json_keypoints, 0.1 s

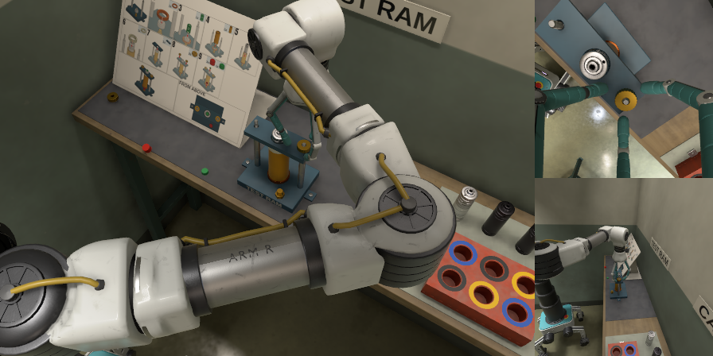R 529 -374 175, 0 0 -100, 6 -100 0, 47, tips 0 -29 199, 26 15 200, -26 15 199. Base. Camera -74 -487 938, 54 17 -82, 29 -96 0
{"arm": {"points": [529.4, -374.1, 294.8, 527.3, -340.3, 174.9, 531.3, -407.0, 174.7], "thumb": [0.0, -29.5, 199.3], "index": [26.0, 15.1, 199.7], "middle": [-26.0, 14.6, 199.3]}, "base": [0.0, 0.0, 0.000]}

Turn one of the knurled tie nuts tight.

{"arm": {"points": [529.3, -376.3, 299.3, 527.2, -342.6, 179.4, 531.2, -409.2, 179.2], "thumb": [0.0, -29.7, 199.4], "index": [25.9, 14.9, 199.8], "middle": [-26.0, 15.5, 199.2]}, "base": [0.0, -0.2, 0.000]}
